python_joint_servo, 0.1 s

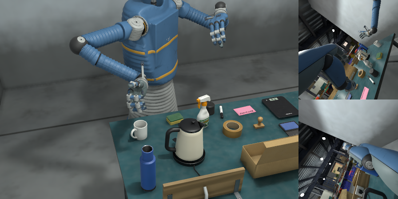R joints 65 108 82 131 -28 87 38, 472 -814 358, 93 -30 20, -30 -95 -3, 0, tips 106 152 127, 41 130 167, 9 135 177, -24 126 169. L joints 54 33 143 130 70 61 168, 542 -40 366, 43 -45 -78, -3 86 -51, 95, tips 26 -14 198, 37 -135 200, 7 -135 200, -22 -136 194. Torso joints 242. Camera 1196 -2027 1288, -43 71 -56, 86 51 -2
right.servo_j([1.131, 1.880, 1.431, 2.288, -0.480, 1.526, 0.662])
right.gripper.move(0.000)
right.move_thumb(0.106, 0.152, 0.127)
right.move_index(0.041, 0.130, 0.167)
right.move_middle(0.009, 0.135, 0.177)
right.move_ring(-0.024, 0.126, 0.169)
left.servo_j([0.942, 0.582, 2.500, 2.267, 1.222, 1.065, 2.938])
left.gripper.move(0.095)
left.move_thumb(0.026, -0.014, 0.198)
left.move_index(0.037, -0.135, 0.200)
left.move_middle(0.007, -0.135, 0.200)
left.move_ring(-0.022, -0.136, 0.194)
torso.move(0.242)

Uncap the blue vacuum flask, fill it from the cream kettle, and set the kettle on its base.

finish()
